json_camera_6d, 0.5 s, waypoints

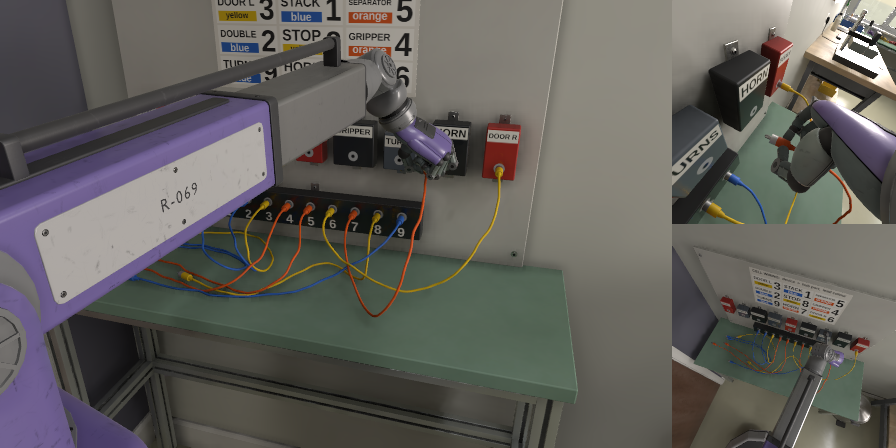R 166 -87 1003, 0 70 71, 97 17 -17, 0, tips 18 36 103, 19 59 104, 7 33 70, -8 29 64, -17 31 56. Base. Camera 1367, -1 -91 -42
{"arm": {"position": [0.166, -0.087, 1.003], "rotation": [0.241, -0.694, 0.679, 0.971, 0.174, -0.167], "gripper": 0.000, "thumb": [0.018, 0.036, 0.103], "index": [0.019, 0.059, 0.104], "middle": [0.007, 0.033, 0.070], "ring": [-0.008, 0.029, 0.064], "little": [-0.017, 0.031, 0.056]}, "base": [0.000, 0.000, 0.000]}

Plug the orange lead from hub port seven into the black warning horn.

{"arm": {"position": [0.204, -0.090, 1.021], "rotation": [0.278, -0.692, 0.666, 0.960, 0.185, -0.208], "gripper": 0.000, "thumb": [0.018, 0.039, 0.102], "index": [0.020, 0.053, 0.100], "middle": [0.007, 0.032, 0.071], "ring": [-0.009, 0.029, 0.063], "little": [-0.016, 0.031, 0.057]}, "base": [0.000, 0.000, 0.000]}
